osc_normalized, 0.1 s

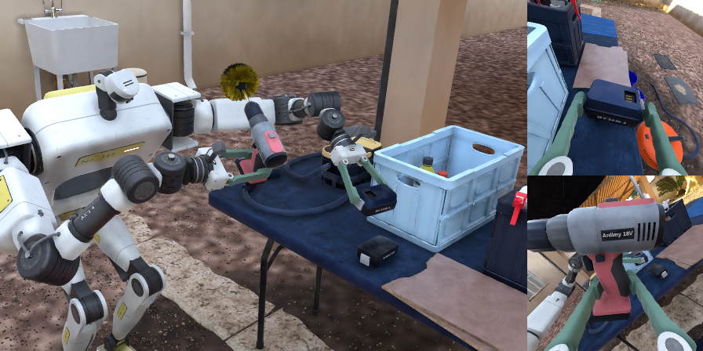R 670 154 313, 20 98 -10, 85 -22 -47, 43. L 803 466 181, 81 -18 -56, -17 -98 7, 115. Camera 1586 -753 849, -64 65 -40, 70 72 4

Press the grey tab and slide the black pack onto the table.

[0.003, -0.008, -0.005, 0.016, 0.025, -0.027, 0.46, -0.030, 0.055, -0.057, 0.019, -0.037, 0.098, -0.53]
